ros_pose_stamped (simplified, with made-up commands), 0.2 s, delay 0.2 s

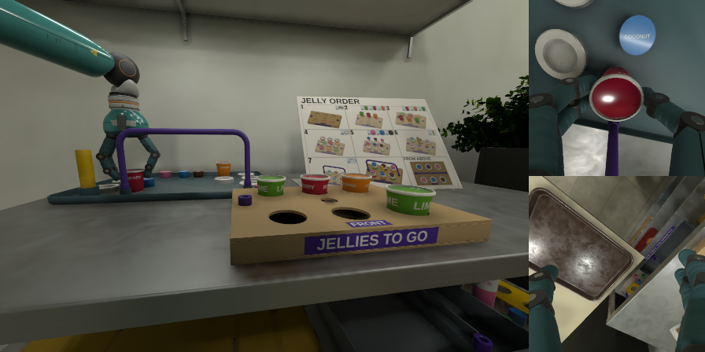R 418 -207 241, 0 0 -100, 0 100 0, 126, tips 0 -75 146, 12 74 147, -12 74 147. L 281 620 52, 0 0 -100, 90 -44 0, 44, tips 0 32 146, 12 -29 147, -12 -29 147. Base. Head 43 9. Camera 164 63 121, 72 67 -16, 68 -73 0
right_pose: {position: {x: 0.4183, y: -0.2074, z: 0.2410}, orientation: {x: 0.001, y: 1.000, z: 0.001, w: 0.000}}
right_gripper: {position: 0.1261}
right_thumb: {thumb_x: 0.0000, thumb_y: -0.0749, thumb_z: 0.1456}
right_index: {index_x: 0.0115, index_y: 0.0736, index_z: 0.1467}
right_middle: {middle_x: -0.0115, middle_y: 0.0736, middle_z: 0.1467}
left_pose: {position: {x: 0.2812, y: 0.6196, z: 0.0520}, orientation: {x: -0.850, y: -0.527, z: 0.001, w: 0.000}}
left_gripper: {position: 0.0435}
left_thumb: {thumb_x: 0.0000, thumb_y: 0.0316, thumb_z: 0.1460}
left_index: {index_x: 0.0115, index_y: -0.0288, index_z: 0.1471}
left_middle: {middle_x: -0.0115, middle_y: -0.0292, middle_z: 0.1467}
base: {forward: 0.0000, left: 0.0000, turn_left: 0.000}
head: {pan: 0.751, tilt: 0.164}

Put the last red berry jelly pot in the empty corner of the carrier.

left_pose: {position: {x: 0.2816, y: 0.6192, z: 0.0559}, orientation: {x: -0.850, y: -0.527, z: 0.001, w: 0.000}}
left_gripper: {position: 0.0263}
left_thumb: {thumb_x: 0.0000, thumb_y: 0.0162, thumb_z: 0.1418}
left_index: {index_x: 0.0115, index_y: -0.0189, index_z: 0.1440}
left_middle: {middle_x: -0.0115, middle_y: -0.0195, middle_z: 0.1446}
